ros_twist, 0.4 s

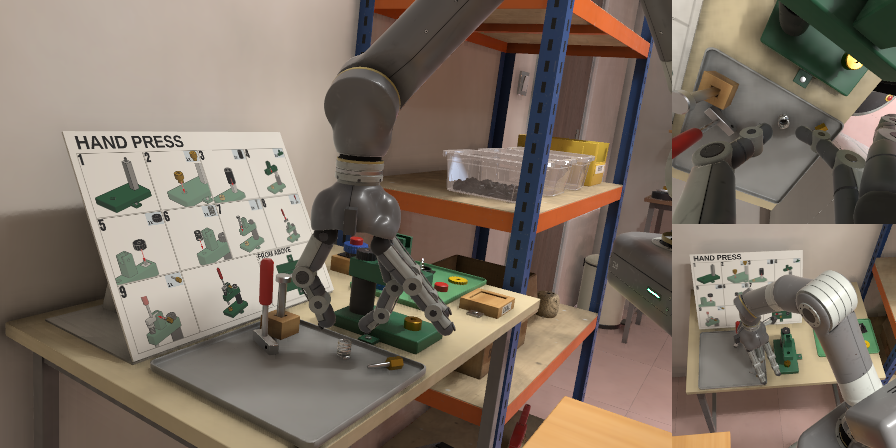R 528 60 63, -2 0 -100, -100 7 2, 30, tips 0 -27 176, 30 122 159, 0 26 178, -30 125 157. Camera 508 816 343, 6 -98 -21, -99 -8 9

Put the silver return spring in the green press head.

twist: {linear: {x: 0.000, y: 0.000, z: -0.052}, angular: {x: 0.00, y: 0.00, z: -0.01}}
gripper: {position: 0.031}
thumb: {thumb_x: 0.000, thumb_y: 0.000, thumb_z: 0.000}
index: {index_x: 0.000, index_y: 0.000, index_z: 0.000}
middle: {middle_x: 0.000, middle_y: 0.000, middle_z: 0.000}
ring: {ring_x: 0.000, ring_y: 0.000, ring_z: 0.000}
